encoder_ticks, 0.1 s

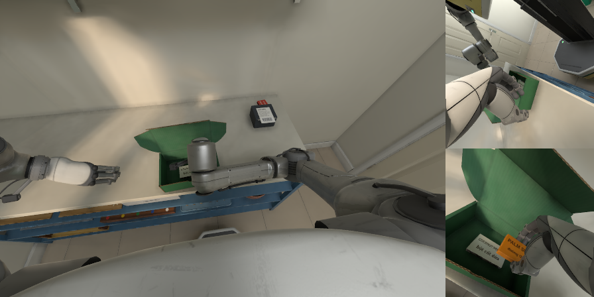R joints 40 18 -74 125 5 -110 85, 456 37 919, 1 -1 -100, 100 6 1, 45, tips 13 19 134, 25 80 135, 7 81 135, -12 81 131. L joints 61 105 -88 133 139 -30 -122, 405 357 976, 46 -18 -87, 36 93 0, 35, tips 14 -25 134, 25 -76 135, 6 -77 135, -11 -77 132. Torso joints 793. Base. Head -8 56. Camera 124 -7 1479, 55 -8 -83, -14 -99 0
2498,2255,1203,3474,2104,800,3010,45,13,19,134,25,80,135,7,81,135,-12,81,131,2740,3247,1042,3558,3634,1701,659,35,14,-25,134,25,-76,135,6,-77,135,-11,-77,132,793,0,0,2048,1957,2686

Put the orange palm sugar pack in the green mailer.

2520,2180,1189,3389,2107,817,3027,31,14,32,132,25,74,134,7,78,134,-11,79,131,2741,3248,1042,3558,3634,1701,659,35,14,-25,135,25,-76,135,6,-76,135,-11,-76,132,792,0,0,2048,1957,2684
